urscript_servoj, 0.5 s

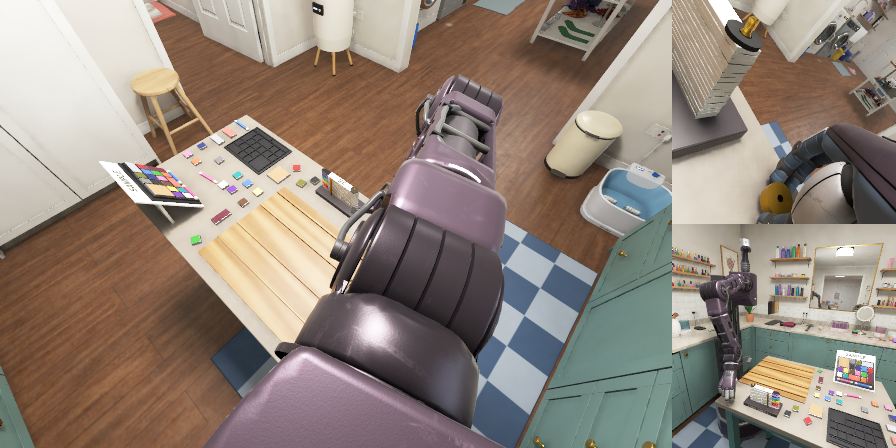R joints 8 83 -84 88 8 -42 158, 173 -565 9, 0 0 -100, 15 -99 0, 23, tips 13 22 105, 20 57 105, 5 57 105, -8 34 56, -18 33 50. Torso joints 818. Base. Head -64 56. Camera 81 -67 707, 24 -50 -83, -90 -44 0
servoj([0.1404, 1.4446, -1.4682, 1.5330, 0.1429, -0.7319, 2.7574])
rq_move(184)
set_thumb([0.013, 0.022, 0.105])
set_index([0.020, 0.057, 0.105])
set_middle([0.005, 0.057, 0.105])
set_ring([-0.008, 0.034, 0.056])
set_little([-0.018, 0.033, 0.050])
set_torso([0.818])
set_base([0.000, 0.000, 0.0000])
set_head([-1.1206, 0.9760])

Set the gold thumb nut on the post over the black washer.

servoj([0.1400, 1.4434, -1.4682, 1.5322, 0.1421, -0.7320, 2.7578])
rq_move(240)
set_thumb([0.014, 0.033, 0.102])
set_index([0.019, 0.051, 0.105])
set_middle([0.005, 0.051, 0.104])
set_ring([-0.008, 0.034, 0.054])
set_little([-0.018, 0.033, 0.048])
set_base([0.000, 0.000, -0.0003])
set_head([-1.1189, 0.9757])
